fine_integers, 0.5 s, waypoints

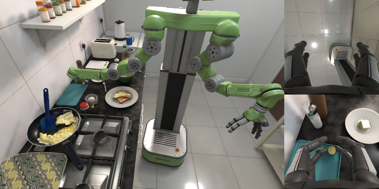R -5 -807 48, -63 -21 -75, -31 95 0, 20, tips 18 -18 147, 18 18 147, -18 19 148, -18 -19 147. L 379 370 166, 19 -16 -97, 7 -98 17, 126, tips 18 74 147, 18 -74 147, -18 -74 147, -18 74 147. Base. Camera 992 -84 848, -75 -14 -65, -20 98 2
-456,-80701,4793,3852,-23900,1462,1968,1831,-1804,14680,1842,1764,14674,-1842,1891,14778,-1842,-1924,14737,37885,36965,16567,29587,1229,2768,12610,1842,7401,14657,1842,-7409,14653,-1842,-7409,14653,-1842,7408,14653,0,0,0

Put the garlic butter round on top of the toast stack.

-369,-79821,6817,3842,-23885,1438,2018,1832,-1827,14687,1842,1786,14697,-1842,1778,14651,-1842,-1724,14737,37885,37036,16530,29581,1230,2766,12610,1842,7402,14656,1842,-7410,14652,-1842,-7410,14652,-1842,7410,14652,-5,9,0
